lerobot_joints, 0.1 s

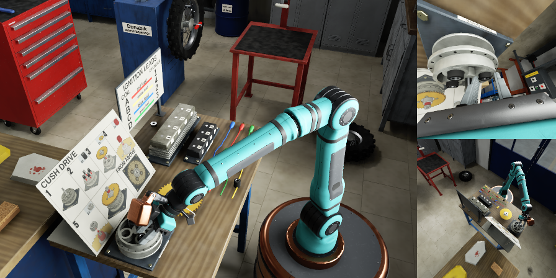R joints -4 3 102 -15 32 21, 836 20 86, 69 -9 -72, 13 99 0, 34. Base. Camera 982 785 1055, -34 -71 -62, -90 43 0
{"j1.pos": -3.7, "j2.pos": 3.3, "j3.pos": 102.0, "j4.pos": -14.8, "j5.pos": 31.9, "j6.pos": 20.9, "grip.pos": 31, "forward.pos": 0.0, "left.pos": 0.0, "turn_left.pos": 0.0}

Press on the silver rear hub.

{"j1.pos": -4.0, "j2.pos": 1.9, "j3.pos": 102.0, "j4.pos": -14.6, "j5.pos": 33.9, "j6.pos": 21.0, "grip.pos": 36, "forward.pos": 0.1, "left.pos": 0.0, "turn_left.pos": 0.0}
